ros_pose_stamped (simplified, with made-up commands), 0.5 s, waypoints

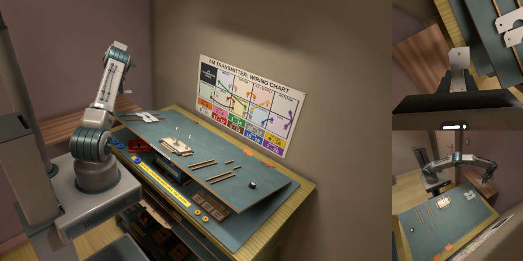R 456 531 1032, -2 -6 -100, -30 -95 6, 29. Base. Camera -189 -739 1700, 59 58 -56, 73 -68 7
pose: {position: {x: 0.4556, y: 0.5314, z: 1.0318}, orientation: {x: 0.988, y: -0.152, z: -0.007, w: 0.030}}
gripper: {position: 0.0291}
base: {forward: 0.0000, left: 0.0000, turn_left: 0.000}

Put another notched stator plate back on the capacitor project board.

pose: {position: {x: 0.4372, y: 0.3554, z: 1.0196}, orientation: {x: 0.798, y: -0.589, z: -0.081, w: 0.103}}
gripper: {position: 0.0232}
base: {forward: -0.0001, left: 0.0000, turn_left: 0.001}
